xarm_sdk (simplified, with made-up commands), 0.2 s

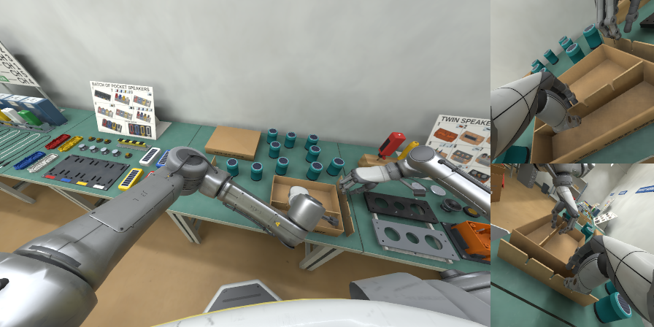R 436 -483 83, 6 17 -98, 33 92 19, 17, tips 16 34 134, 25 67 135, 7 67 135, -11 43 71. L 415 -261 51, 5 -3 -100, -94 35 -6, 22, tips 15 -32 134, 25 -70 135, 7 -70 135, -11 -43 71. Base. Camera 132 -15 657, 66 -9 -74, -14 -99 0
right.set_servo_cartesian([436.5, -482.5, 82.6, 169.3, 0.0, 160.2])
right.set_gripper_position(136)
right.move_thumb(15.9, 34.5, 134.4)
right.move_index(25.5, 67.4, 135.2)
right.move_middle(6.6, 67.0, 135.0)
right.move_ring(-11.0, 43.3, 71.3)
left.set_servo_cartesian([414.5, -261.4, 50.7, -176.7, -0.5, -110.3])
left.set_gripper_position(179)
left.move_thumb(15.4, -31.6, 134.4)
left.move_index(25.3, -69.6, 135.4)
left.move_middle(7.2, -69.6, 135.3)
left.move_ring(-10.8, -43.2, 71.4)
base.move(0.0, 0.0, 0.0)

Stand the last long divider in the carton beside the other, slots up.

right.set_servo_cartesian([436.4, -482.3, 61.7, 169.3, 0.0, 160.2])
right.set_gripper_position(138)
right.move_thumb(15.8, 35.4, 134.4)
right.move_index(25.6, 66.9, 135.3)
right.move_middle(6.6, 66.5, 135.0)
right.move_ring(-10.2, 43.3, 71.4)
left.set_servo_cartesian([414.5, -261.8, 64.0, -176.7, -0.5, -110.3])
left.set_gripper_position(181)
left.move_thumb(15.6, -31.9, 134.4)
left.move_middle(7.2, -69.2, 135.3)
left.move_ring(-10.8, -43.2, 71.5)
base.move(-0.1, -0.2, 0.0)
